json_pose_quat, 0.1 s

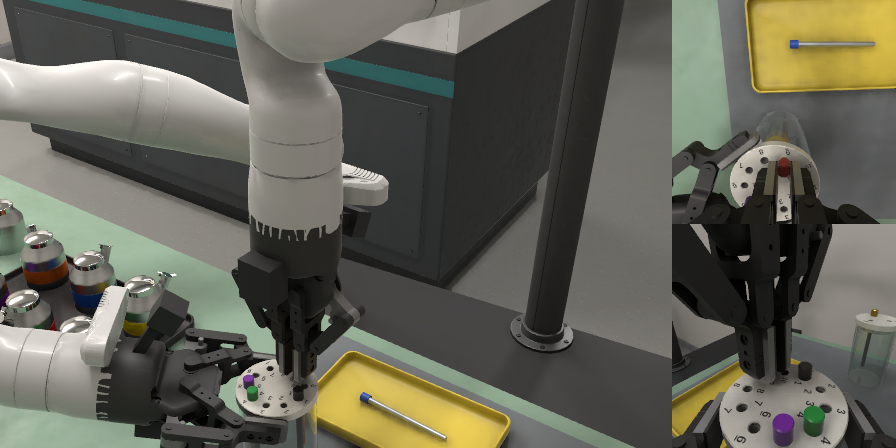R 417 -142 947, -49 85 -17, 86 50 0, 74. L 395 -127 991, 3 -2 -100, 11 99 -1, 9. Camera 828 158 1431, -75 -42 -51, -49 87 0
{"right": {"position": [0.417, -0.142, 0.947], "rotation": [0.557, -0.381, -0.664, -0.322], "gripper": 0.074}, "left": {"position": [0.395, -0.127, 0.991], "rotation": [0.014, 0.054, 0.998, -0.008], "gripper": 0.009}}

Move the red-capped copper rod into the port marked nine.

{"right": {"position": [0.416, -0.142, 0.945], "rotation": [0.556, -0.382, -0.664, -0.322], "gripper": 0.055}, "left": {"position": [0.395, -0.127, 0.984], "rotation": [0.014, 0.053, 0.998, -0.006], "gripper": 0.019}}
